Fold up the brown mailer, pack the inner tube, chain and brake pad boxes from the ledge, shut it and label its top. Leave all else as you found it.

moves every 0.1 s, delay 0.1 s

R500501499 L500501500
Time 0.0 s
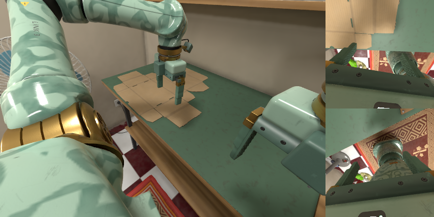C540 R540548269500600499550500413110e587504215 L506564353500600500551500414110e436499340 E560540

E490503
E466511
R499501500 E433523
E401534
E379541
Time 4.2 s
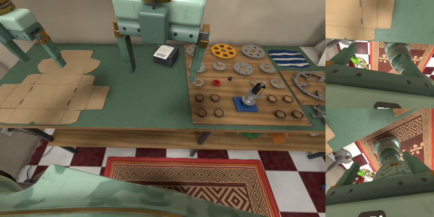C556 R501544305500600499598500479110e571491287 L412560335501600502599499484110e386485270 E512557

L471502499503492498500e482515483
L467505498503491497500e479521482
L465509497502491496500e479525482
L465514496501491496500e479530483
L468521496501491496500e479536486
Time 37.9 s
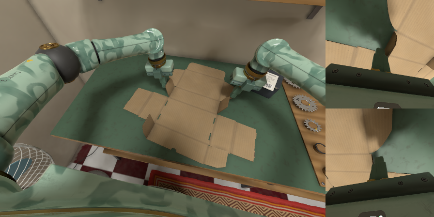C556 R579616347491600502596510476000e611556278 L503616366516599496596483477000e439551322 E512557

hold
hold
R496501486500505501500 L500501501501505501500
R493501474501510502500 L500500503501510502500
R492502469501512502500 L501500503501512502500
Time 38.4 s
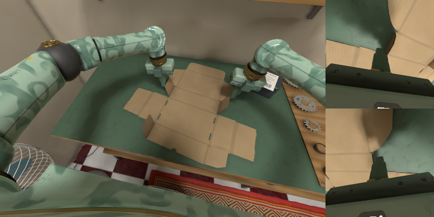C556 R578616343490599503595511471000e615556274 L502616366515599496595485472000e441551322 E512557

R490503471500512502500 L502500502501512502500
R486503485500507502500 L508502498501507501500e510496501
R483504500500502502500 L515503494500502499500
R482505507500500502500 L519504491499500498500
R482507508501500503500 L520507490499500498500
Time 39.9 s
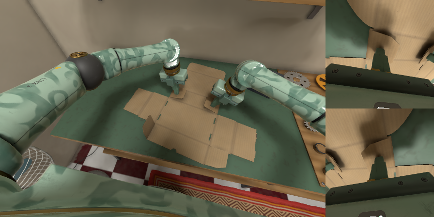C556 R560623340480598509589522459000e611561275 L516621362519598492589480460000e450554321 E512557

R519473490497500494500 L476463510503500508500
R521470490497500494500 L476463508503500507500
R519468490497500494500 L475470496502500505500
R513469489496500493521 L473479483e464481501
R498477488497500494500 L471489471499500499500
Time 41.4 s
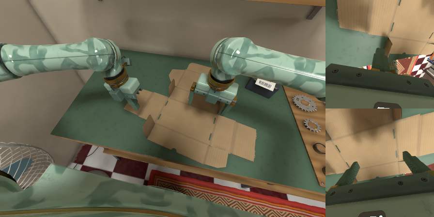C556 R539602319501600500591500458110e603546287 L475605322529595488587469461000e391546303 E512557

hold
R500502499 L500501498
R501501499
R501501499 L500503499
R503505500500499501500 L504514498500500498500
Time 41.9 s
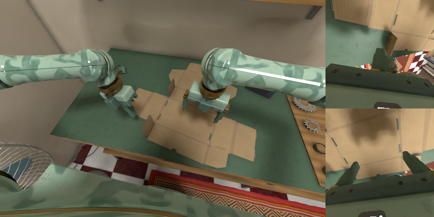C556 R536604316500600500591500458110e602547287 L474607319531594486586466462000e390547302 E512557

R505510501500498501500 L507526495499500497500
R507512501500497500500 L510529494
R507512500500497500500 L512527493500500499500
R507512500500497500500 L514523493
R507512501 L515519493
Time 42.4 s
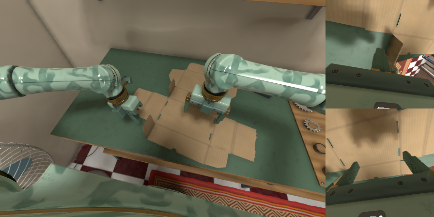C556 R539609317499600500592500462110e604551285 L479621317534593485585463462000e394555303 E512557

R506512501500498500500 L514512493
R506512501501497500500 L514506493500499499500
R507512501501497500500 L515502492500498499500
R507511501500497500500e503510495 L516501491500496500500
R506511500500498500500 L516500492500495500500
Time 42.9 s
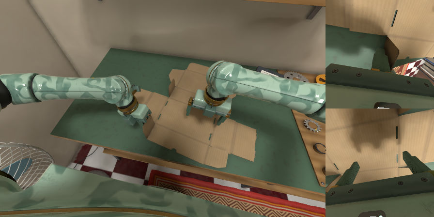C556 R543615318500600500594500467110e606556282 L487625313535593486585462464000e400559305 E512557

R506512501500498500500 L516500492500495500500
R507512501500497500500 L517500491500495500500
R507512501501497500500 L517501491500495500500
R506512501501498500500 L517501492500495500500
R506512500500498500500 L515500492500495500500
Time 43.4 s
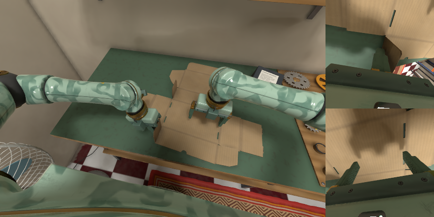C556 R546621319499600500596501471110e607560280 L496625309536593489589463473000e406562308 E512557

R504512500 L508495496501497504500
R501512499 L500491500502499508500
R500511499 L497489503503500509500
R500509500 L497488503503500509500
R500508500 L497488502503500510500
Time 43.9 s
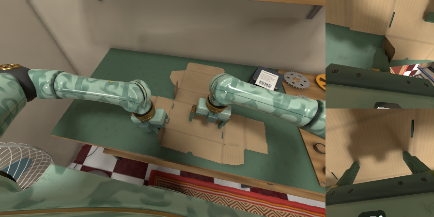C556 R547627319500600500596500473110e606563278 L498620309526596494593474475000e413557314 E512557

R501508499 L499490502502500510500
L510495499
L520503495
L526512493500500499500
L527518492499500496500
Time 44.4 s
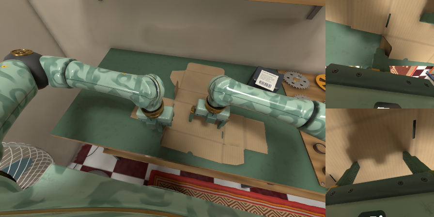C556 R547628319501600500596499473110e606563279 L503618308516599496595484475000e425556319 E512557

L523520493498500493500
L518519495498500492500
L511514497
L504507499
R500506499 L495493502501500502500
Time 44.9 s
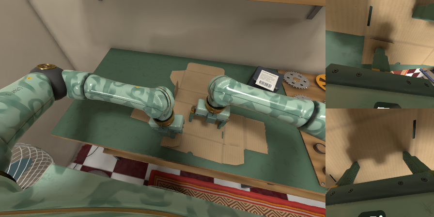C556 R547628319501600500596499473110e606563279 L512626306524597494594475475000e428563317 E512557

L486480504502500505500
L477469506502500507500
R501504499 L473465507502501509500
R501493498 L474461508502501510500
R502480497500500501490 L480461508502500510540
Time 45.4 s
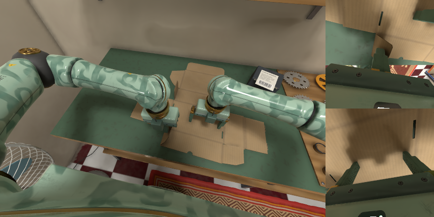C556 R547628319501600499596499473110e606563279 L501612309513599497596487474000e423547320 E512557

R509475494 L502471511502500508500
R518479488500500500478 L526484515501500505540
R530487482 L542493518501500504540
R538493476500500499479 L548498519501500503540
R541495473 L546507518501500502531
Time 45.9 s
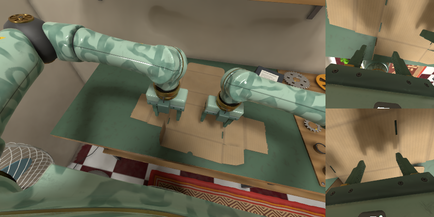C556 R557617313500600500596500473063e618555271 L511600317502600500597498474089e441538324 E512557

R540495473499500499478 L542517516501500501500
R539497473 L536530515
R537499472499500498483 L529538513
R531502470499500499500 L518540508
R524506468500500501483 L508536503
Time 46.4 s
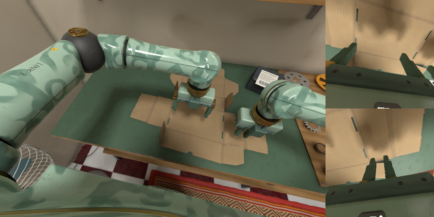C556 R577615298502600500596498473017e632550250 L530614325499600500597501474109e460549321 E512557

R518510466500500502500 L502522500
R514512467500500502500
R508508480 L499502500
R503504493
R500502499
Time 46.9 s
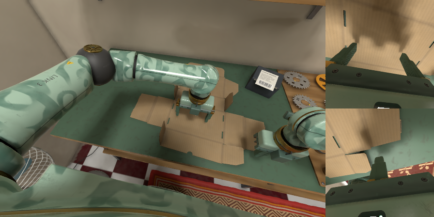C556 R585619284499600500596501473000e637548236 L531621326500600501597500474109e461552320 E512557

hold
R500501499 L500502499
R498506499 L499508497500501500500
R494511498500501500500 L498514495500502500500
R493512498 L498514496
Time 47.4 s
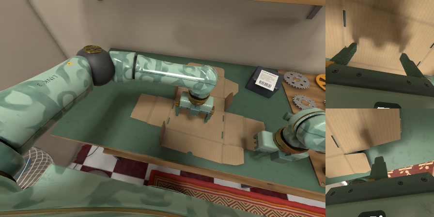C556 R584621284499600500596500473000e636550237 L531623325500600500596500473109e460554319 E512557

R493512498500501500500 L499511498500501500500
R493512498 L500509500
R493511499501501499500 L501508499
R494508500 L501508499
R494504501 L500509499
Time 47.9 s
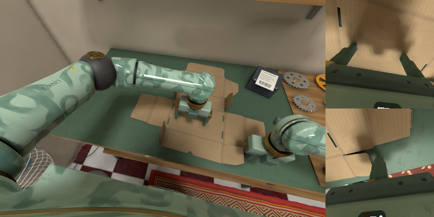C556 R580627284500600500596500471000e635554240 L531627325499600501596501472109e462556319 E512557

R495502502 L500509499
R496501502
R497501501
hold
hold
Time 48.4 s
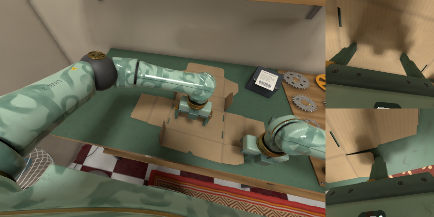C556 R578627284501600500596499471000e634555242 L531627325499600501596502472109e461556319 E512557

R497493501
R494485502
R491483503
R489484504500500501500
R487485505501500504500
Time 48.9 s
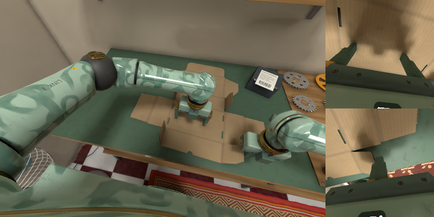C556 R575620285501600500596499471000e634553245 L531627325499600501596502472109e462556319 E512557

R485486505502500506500
R485489505502500507500
R484491506503500508500
R483496506502500508500
R482502506501500506500
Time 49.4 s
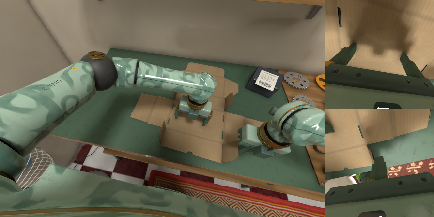C556 R567614288489599504595512471000e633552247 L531627325499600501596502472109e462556319 E512557

R483510506
R483516506501500501500
R479520507501500502500
R476521507501500504500
R478522507502500507500
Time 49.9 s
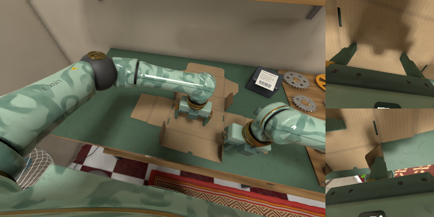C556 R556620291484599505594517471000e627560254 L531627325499600501596502472109e462556319 E512557

R483520506503500508500
R491514503
R498507501
R507494498499500498500
R515482495498500495500
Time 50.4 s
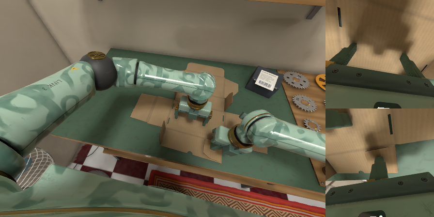C556 R550626293477597507593525472000e626564254 L531627325499600501596502472109e462556319 E512557

R522472493498500493500
R526466492498500492500
R526463492497500492500
R524464492497499492510
R516474495498492493500
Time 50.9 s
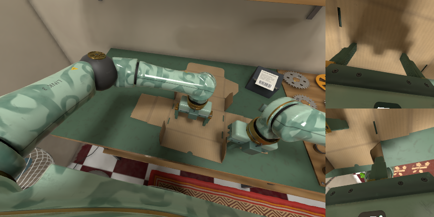C556 R562609289490599504595511471000e632549252 L531627325499600501596502472109e462556319 E512557

R506487498499484495517
R500496499499478497500
R499500499500475498514
R499501500500474498500
R498502500500473499514
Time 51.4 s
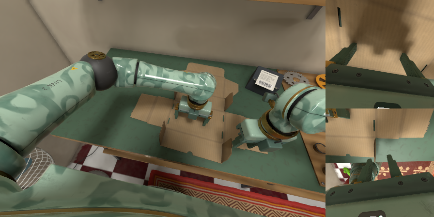C556 R565603288496600501600504507038e631548255 L531627325499600501596502472109e462556319 E512557

R497502501501473499500
R497503501501474499514
R497504500500473499500
R497504500500473498514
R497504501501474499500e495507504
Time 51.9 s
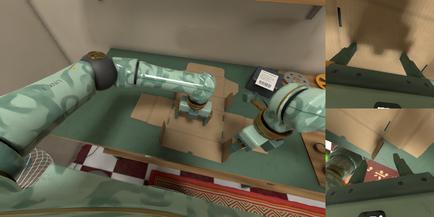C556 R563604288497600499583502556079e629550258 L531627325499600501596502472109e462556319 E512557

R497504501501473499514e496508503
R497504500501473499500
R497505500500474499513
R497506501500475499500
R497510501501478499500
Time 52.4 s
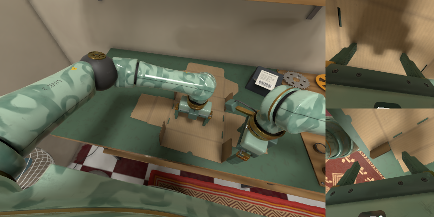C556 R561606288499600499545501589107e627554260 L531627325499600501596502472109e462556319 E512557

R498521501501487499500
R498532500
R499537501
R500536501
R501524500
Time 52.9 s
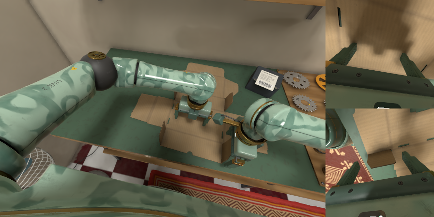C556 R559620288501600500529500596107e624564257 L531627325499600501596502472109e462556319 E512557

hold
hold
hold
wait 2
R501502501
hold
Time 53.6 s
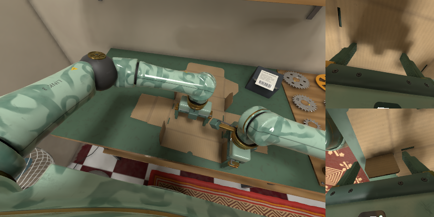C556 R559623288500600500530500596107e624565256 L531627325499600501596502472109e462556319 E512557

R501502501
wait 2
R504502505500499501500
R506502509
R505494510
R504486509
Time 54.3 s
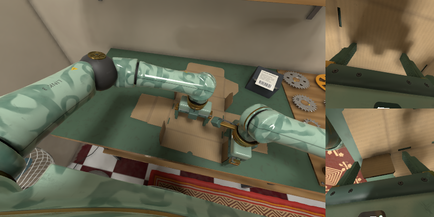C556 R561623291499600500529500596107e625564256 L531627325499600501596502472109e461556319 E512557

R504483510
R504484512
R504486516
R505488518500500499497e498494508 L501509499
R506490519
